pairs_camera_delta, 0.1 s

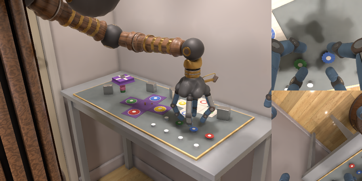R 447 61 698, 7 92 38, -64 -26 72, 195, tips 0 -110 179, 109 0 179, 0 109 179, -109 0 179. L 227 109 1106, 7 92 39, 94 8 -35, 62, tips 0 41 179, 41 0 179, 0 -41 179, -41 0 179. Camera 598, -7 -92 -39

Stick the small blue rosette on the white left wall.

R: position x=+0 y=+0 z=+0 rotation rx=+0.0 ry=+0.1 rz=+0.0 index index_x=+0 index_y=+0 index_z=+0 ring ring_x=+0 ring_y=+0 ring_z=+0 | L: position x=+2 y=+8 z=-26 rotation rx=-0.2 ry=+0.0 rz=-0.1 grip=-1 thumb thumb_x=+0 thumb_y=-1 thumb_z=+0 index index_x=+1 index_y=+0 index_z=+0 middle middle_x=+0 middle_y=+1 middle_z=+0 ring ring_x=+1 ring_y=+0 ring_z=+0
